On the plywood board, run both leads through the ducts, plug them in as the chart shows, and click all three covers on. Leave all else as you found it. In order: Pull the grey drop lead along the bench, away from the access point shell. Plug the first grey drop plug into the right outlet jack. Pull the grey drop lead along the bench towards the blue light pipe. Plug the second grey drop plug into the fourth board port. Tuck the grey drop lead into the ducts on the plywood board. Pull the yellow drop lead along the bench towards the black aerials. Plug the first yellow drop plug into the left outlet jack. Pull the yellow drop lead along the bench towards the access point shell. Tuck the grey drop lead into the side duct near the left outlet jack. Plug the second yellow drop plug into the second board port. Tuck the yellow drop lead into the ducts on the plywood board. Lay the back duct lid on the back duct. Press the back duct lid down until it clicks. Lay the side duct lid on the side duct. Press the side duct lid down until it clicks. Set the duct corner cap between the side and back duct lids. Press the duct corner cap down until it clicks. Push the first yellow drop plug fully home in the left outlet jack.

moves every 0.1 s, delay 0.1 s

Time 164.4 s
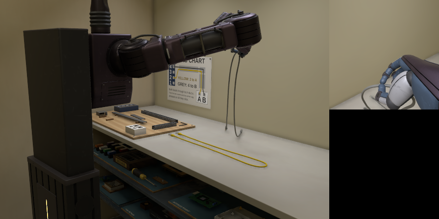C511 R577507590493560580599516496000t515529591i517541592m506538552r491537547l481535542e557487491

R492488511502502500500t501510495i501492494
Ri501491494
Rt501507497i502494496m500500499
hold
Rm499500500l500500501
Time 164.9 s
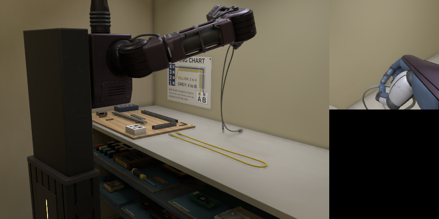C511 R573498599496555583598518493000t514529591i516541592m506538553r491537547l481535542e556484498

R498500501m500500501r500499501
R498500501
hold
Rl501500500
hold
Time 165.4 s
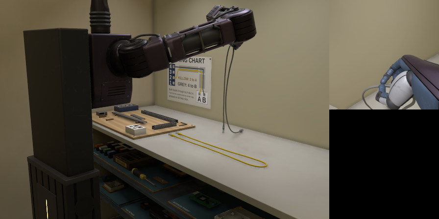C511 R573498599496555583598518493000t514529591i516541592m506538553r491536547l481535543e556484498

hold
hold
hold
hold
hold
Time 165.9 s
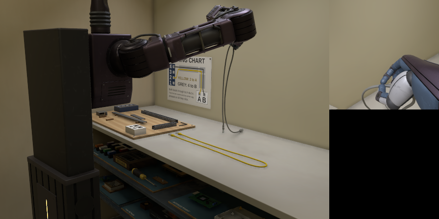C511 R573498599496555583598518493000t514529591i516541592m506538553r491536548l482535543e556484498

hold
hold
R491487512501502500500
R483474523502504499500
R478468530503504499500
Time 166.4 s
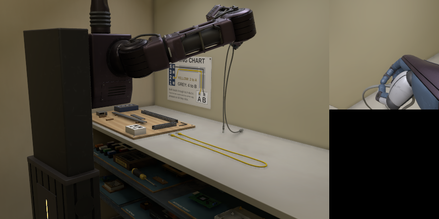C511 R572497601497554584598518492000t514529591i516541592m506538553r491536548l482535543e556483500

R478468529503504499500e484480531
R480468528503505500500e479474529
R482469525504505500500e477473527
R487480516
hold
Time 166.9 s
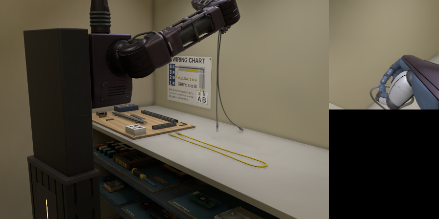C511 R563480616504550587597518485000t514529591i516541592m506538553r491536548l482535543e546471517

R499499500
hold
hold
hold
hold
